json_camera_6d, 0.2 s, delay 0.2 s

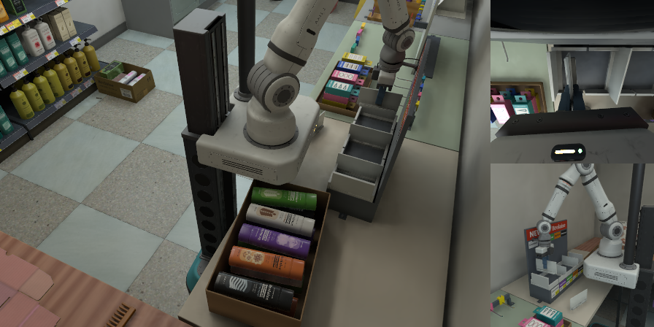R 452 -216 1256, 0 70 72, -34 67 -66, 3. Base. Camera 937, -1 -71 -71
{"arm": {"position": [0.452, -0.216, 1.256], "rotation": [0.941, 0.241, -0.240, -0.340, 0.674, -0.656], "gripper": 0.003}, "base": [0.000, 0.000, 0.000]}

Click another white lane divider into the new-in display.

{"arm": {"position": [0.443, -0.167, 1.254], "rotation": [0.910, 0.291, -0.296, -0.414, 0.646, -0.641], "gripper": 0.000}, "base": [0.000, 0.000, 0.000]}
